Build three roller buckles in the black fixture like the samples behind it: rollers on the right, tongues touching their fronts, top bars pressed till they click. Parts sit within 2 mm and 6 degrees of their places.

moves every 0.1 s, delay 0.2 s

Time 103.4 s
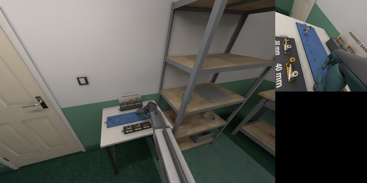C532 R508683408500600499423500563003t518532604i518564604m506536587r491531578l482532570e534632371

R516508528501510499500
R511505519500506499500
R506503509500503500500
hold
hold
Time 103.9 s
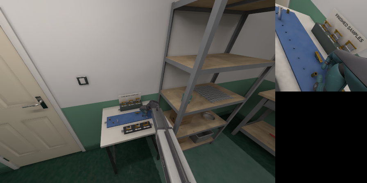C532 R516687423500600499435501576003t518532604i518564604m506536587r491531578l482532570e538635380

hold
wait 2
R500499500
hold
hold
R501500500
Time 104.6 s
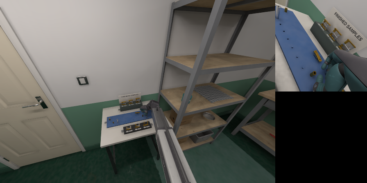C532 R516687423500600499435500576003t518532604i518564604m506536587r491531578l482532570e538635380

hold
R501501500
R499506498
R497511496
R497513497
R498512498
R500511499
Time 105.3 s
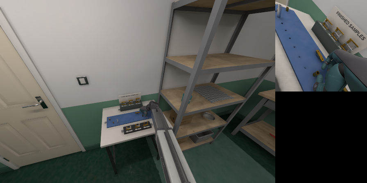C532 R514691422500600499435500576003t518532604i518564604m506536587r491531578l482532570e537638379

R500509500
R501506500
hold
hold
Rt500502500i500499500
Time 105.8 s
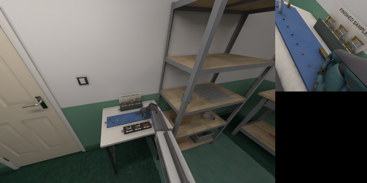C532 R514695421500600499435500576003t518532604i518564604m506536587r491531578l482532570e537641378

Rt500505500i501496500
hold
Ri501496500
Ri500495499
Rt500498499i500499499
Rt500500498i500498498m500499498r500499497l501500499
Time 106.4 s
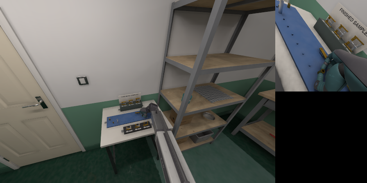C532 R514695421500600499435500576000t518536604i519560605m506536587r491531578l482532570e537641378

Rm500498496r500499496l501499496
Rt500503499i500497499m500498496r500499496
Rm500498496r500499496l501499496
Rm500498496r500499496l501499496
Rt500503499m500499496r500499496
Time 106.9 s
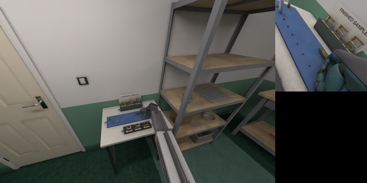C532 R514695421500600499435500576000t518536603i519559604m506534582r492530574l482531566e537641378

Ri500497499m500499497r500499496l501500497
R501498500m500500497r500500496
R501491497500498500500
R501483492500495500500
R502478479500488500500i501496498m500500498r500500498
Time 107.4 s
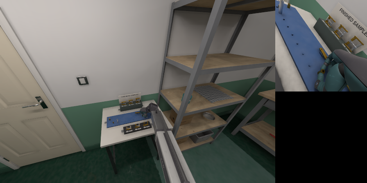C532 R514694421500600499434500575000t517536604i519559604m506533577r492529569l483531561e537640378

R502477466500480500500
R503475458500476500500
R503476457499475500500
R503477458499475500500
R503480462498477500500
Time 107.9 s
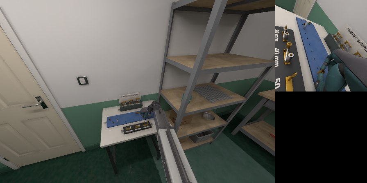C532 R515681404501600501413500549000t517536604i519558604m507533575r492529569l483531561e541630368

R503491472498483500500
R502503484498490501500
R501506494
R501503499499499500500
hold
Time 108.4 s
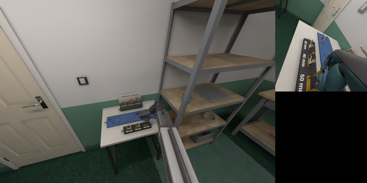C532 R516677391500600500403500525000t517536604i519558604m507533575r492529569l483531561e544627363

hold
R500501500
R500502500
R500504500
R500506501
R501511501
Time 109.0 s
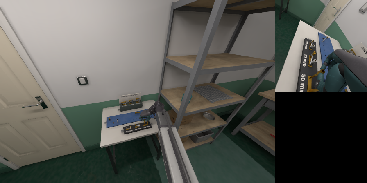C532 R515678391500600499403500525000t517536604i519558604m507533575r492529569l483531561e543627363

R501515501
R501520501
R501523500
R501522500
R501519500
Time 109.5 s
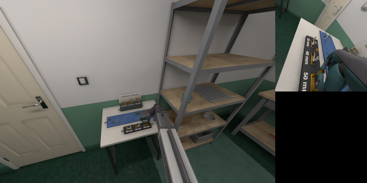C532 R515685391500600499403500525000t517536604i519558604m507533575r492529569l483531561e543633363

R501510501
hold
R500500500
hold
hold
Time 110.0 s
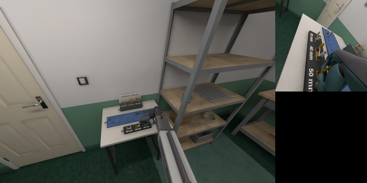C532 R516692391500600499403500525000t517536604i519558604m507533575r492529569l483531561e543639363

hold
Rt500501500i500498499r500500499
Rt499500500i500499500r499500500
Rt500499500i500501500r499500500
Rr500500499
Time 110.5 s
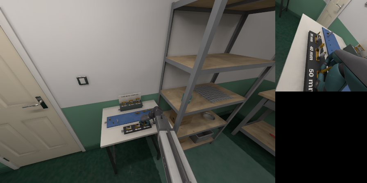C532 R515692391500600499403500525000t517536604i519559604m507533575r492529569l483531561e543639363

Rt500499500i500501500r500500499
Rt500498500i500501500
Rt500495500i499504500
hold
Rt500499500m500501504r500501503l500500502
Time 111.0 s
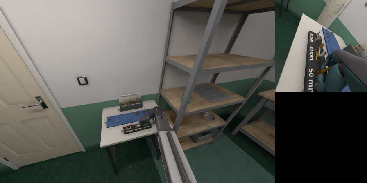C532 R515692391500600499403500525000t517534604i519561605m506533575r492529569l483531561e543639363

Rm500502508r500501506l499501505
R501494501r500501507
R501484501m500502507r499501505l500501507
R501473500m500501503
R500465500m500501503l500501504
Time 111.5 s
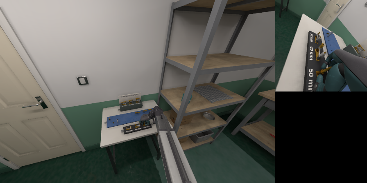C532 R515691391500600499403500525002t517532604i518564605m507535583r492530576l482531566e543636363

R493464502r500500501
R480469504
R467480506500501500500
R457494507500502501500r500500499
R452504508500502501500
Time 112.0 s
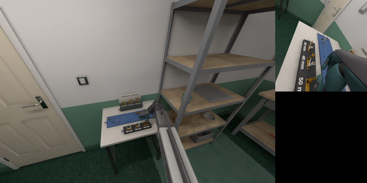C532 R510674392500600499403501526003t517532604i518564605m507536586r491531579l482532570e537623364

R451506509500502501500
R451506509500502501500
R451506509501502501500
R451506508501502501500
R451506508500502501500
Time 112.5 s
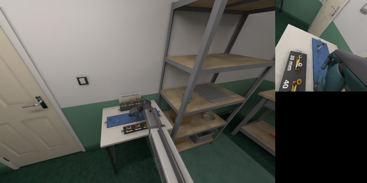C532 R484676396500600499404501529003t517532604i518564605m507536586r491531578l482532570e515625368

R451506508500502501500
R452506509501502501500
R456505508
R465504506500501500500
R477503504
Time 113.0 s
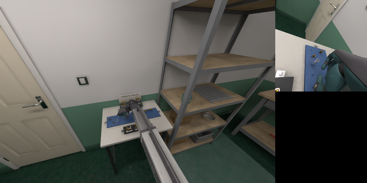C532 R458679400500600499405501532003t517532604i518564605m507536586r491531578l482532570e493628373

R490501502501501501500
hold
R501500500
hold
R501503499
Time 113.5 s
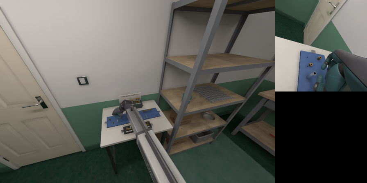C532 R450680402500600500406500534003t517532604i518564605m507536586r491531578l482532570e487628373

R500508497
R500512496
R500513496
R501512498
R501511499
